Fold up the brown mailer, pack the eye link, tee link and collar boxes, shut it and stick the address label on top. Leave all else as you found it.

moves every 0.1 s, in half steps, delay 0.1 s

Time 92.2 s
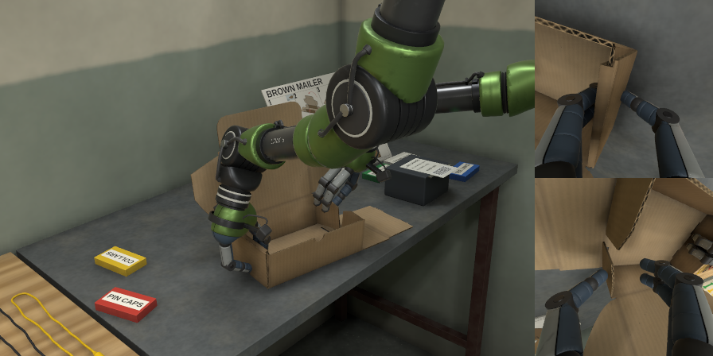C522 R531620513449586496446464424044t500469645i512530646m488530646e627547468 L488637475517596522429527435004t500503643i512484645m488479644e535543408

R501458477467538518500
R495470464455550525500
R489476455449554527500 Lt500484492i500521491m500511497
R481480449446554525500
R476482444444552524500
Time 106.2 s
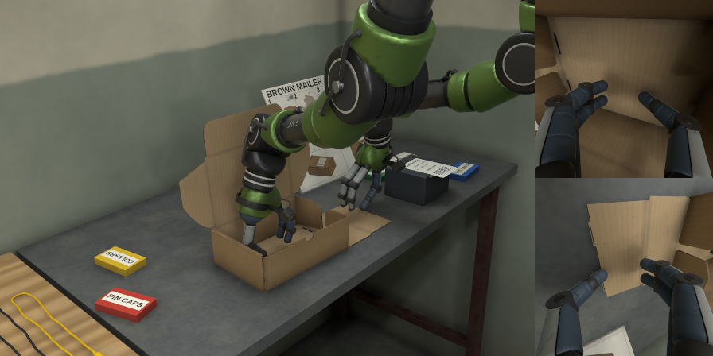C522 R548636535463591479434459438046t500468646i512530646m488531646e613547478 L500636493519595527426531441042t500529644i512470647m488470647e535539419

R492488492497500503500
R494472491495500505500
R491456490494500508500t500504500 Lt500504502
R488444486492500508500t500506499 Lt500505502
R481444482492498508500t500509499
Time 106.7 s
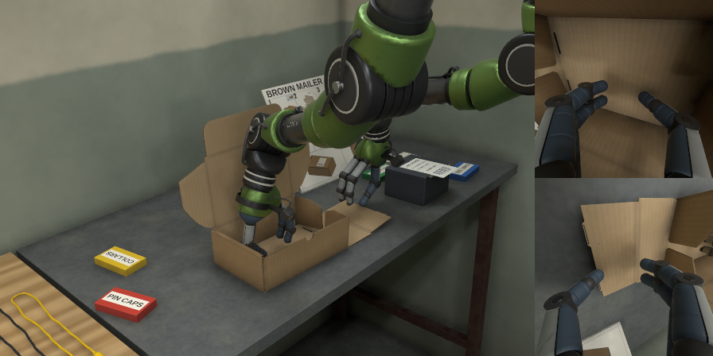C522 R547630534461589477434456439051t500462647i512530646m488531646e615548476 L500636493518595526426531440042t500529645i512470647m488470647e535539419

R476446477492498508500t500511498 Lt500506502
R471456472492498508500t500512498 L503510497
R468462471492500510500t500513498
R466474469492500510500t500513498
R468480471t500512498 Lt500506501
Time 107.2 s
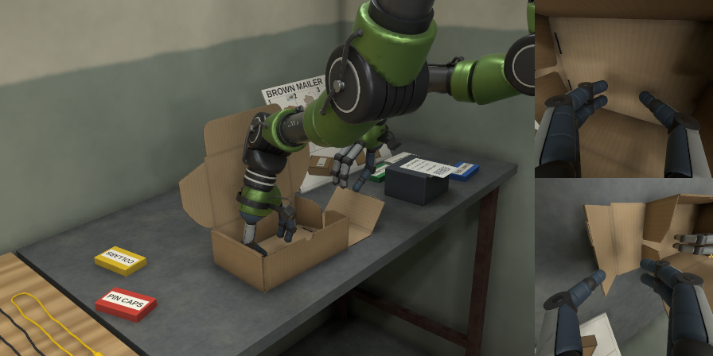C522 R542620530457586474437450440043t500470645i512530646m488531646e616548475 L500636494518595526426531440043t500530646i512470647m488470647e535539420

R489478488t500507499
R517476510498500500500t500502500
R544500537503500497500t500495501
R558536546504500493500t500493502 Lt500508501
R551570539504500493500t500493501 Lt500509501
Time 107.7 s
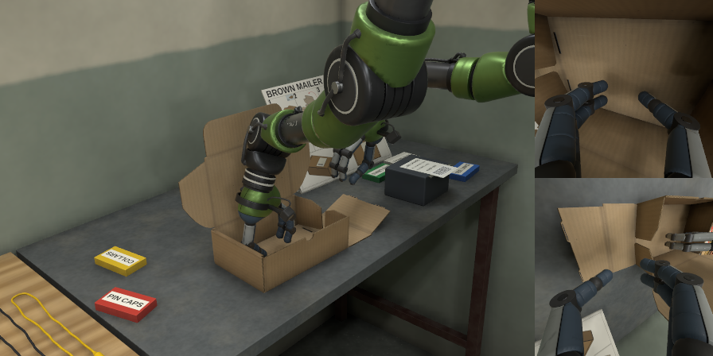C522 R547621533458587473437451440041t500472645i512530646m488531646e617548475 L500636494519595527426531440043t500530645i512470647m488470647e535539419

R534582529505500495500t500496501
R515578513
R502568501 Lt500508502
R488542486500500502500
R473516476499500504500 Lt500509502
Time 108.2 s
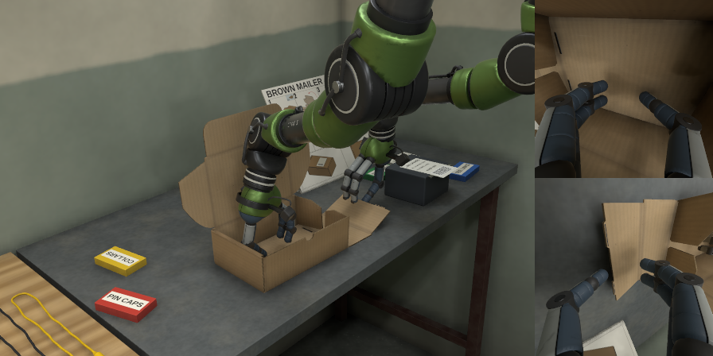C522 R549635535458587475436452440044t500469645i512530646m488531646e614547478 L500636494519595527426531440043t500530645i512470647m488470647e535539419

R468484471498500509500
R471460472497500511500 Lt500509502
R476440477495498514500
R478432479495498512500
R475430475494498510500 Lt500509502
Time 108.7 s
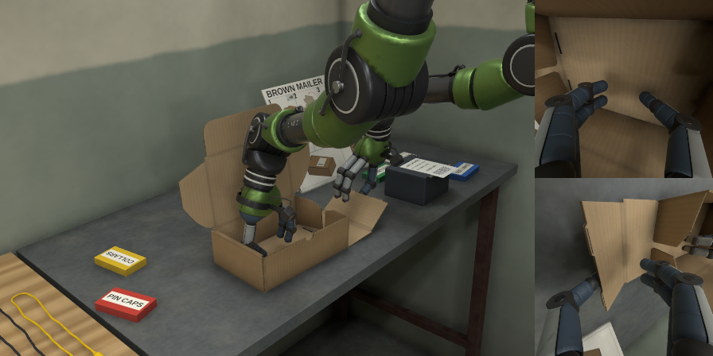C522 R544627530452583472440446440045t500468646i512530646m488531646e617548475 L500636494519595527426531440044t500530645i512470647m488470647e535539419

R471432472496500507500 Lt500510502
R463436468
R459442465
R451448460
R448456457t500502499
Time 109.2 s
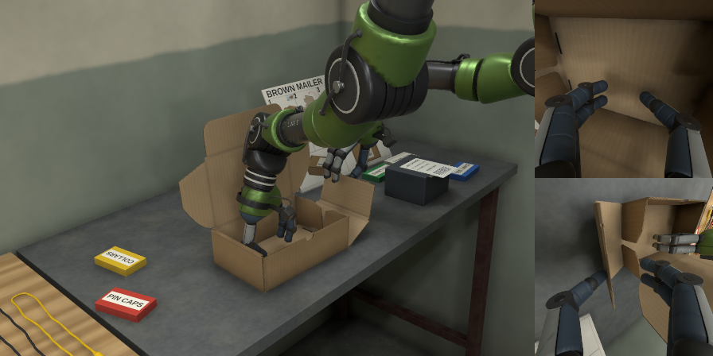C522 R536614524450582471442443441045t500468646i512530646m488531646e618548473 L500636494519595527426531440044t500531645i512470647m488470647e535539419

R443466452 Lt500510503
R441478451
R440486449t500502500
R440496447500498500500 Lt500510502
R440506447501500498500
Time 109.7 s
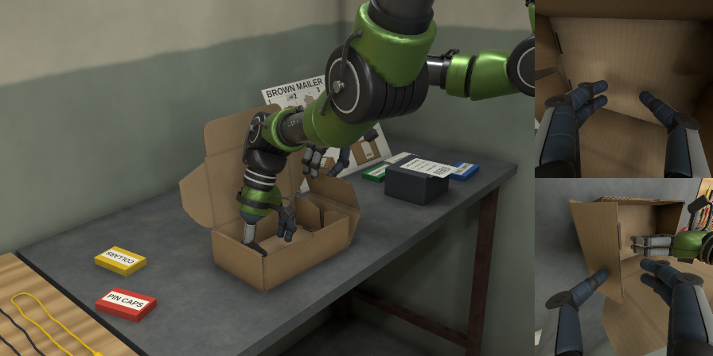C522 R524609513450582471442444441043t500470645i512530646m488531646e615548474 L500636494518595527426531440044t500530646i512470647m488470647e535539419

R448512455503500495500
R487504489500500498500 Lt500511501
R532490529497498503500t500499501
R565484563496498509500t500498501
R576486576498498511500
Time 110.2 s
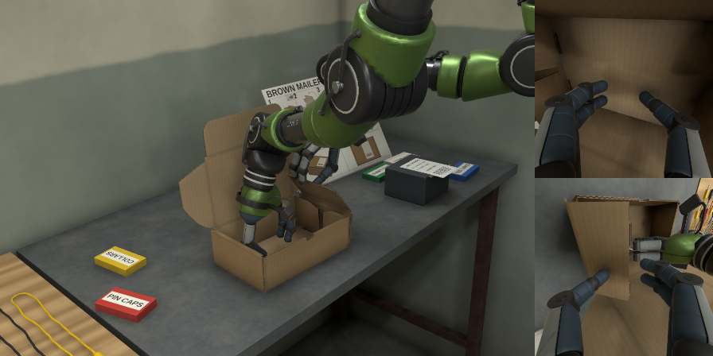C522 R525608515450581470443443441044t500469646i512530646m488531646e614548475 L500636494519595527426531440043t500530646i512470647m488470647e535539419

R575492581500500510500t500499500 Lt500512501
R573494581502500510500t500499500
R573500579502500508500
R576506576501500506500
R578514574
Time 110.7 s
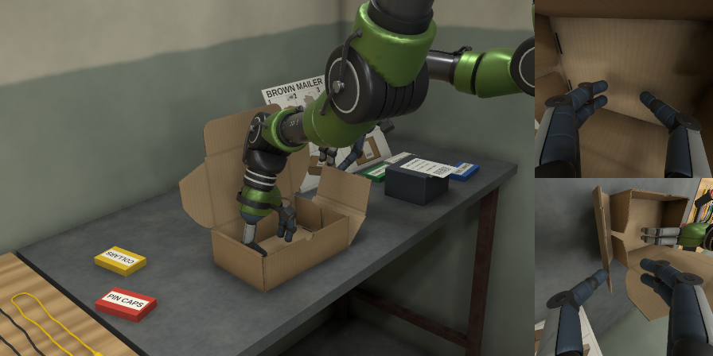C522 R541608532445578470447439441045t500468646i512530646m488531646e618548473 L500636494519595527426531440044t500531645i512470647m488470647e535539419

R579524569
R567542558
R552560543
R528582522
R510590506
